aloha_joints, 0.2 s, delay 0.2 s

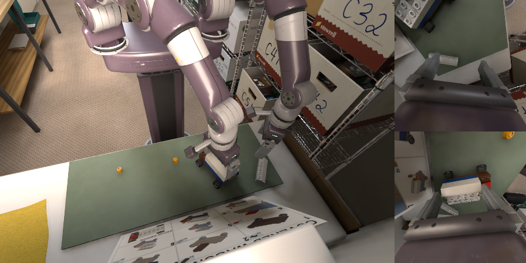R joints -27 49 31 52 8 48 -88, 508 67 110, -3 10 -99, -94 -33 -1, 94. L joints 8 27 58 55 6 45 42, 476 234 102, -7 -9 -99, -82 58 1, 92. Torso joints 845. Base. Camera 772 -114 645, -58 22 -79, 30 95 5
[0.147, 0.469, 1.008, 0.966, 0.108, 0.781, 0.730, 0.98, -0.473, 0.857, 0.535, 0.902, 0.142, 0.831, -1.530, 1.00, 0.845, 0.000, 0.000, 0.000]

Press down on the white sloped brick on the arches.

[0.133, 0.710, 0.853, 0.830, 0.104, 0.831, 0.750, 0.98, -0.473, 0.887, 0.536, 0.886, 0.144, 0.816, -1.534, 1.00, 0.856, 0.000, 0.000, 0.000]
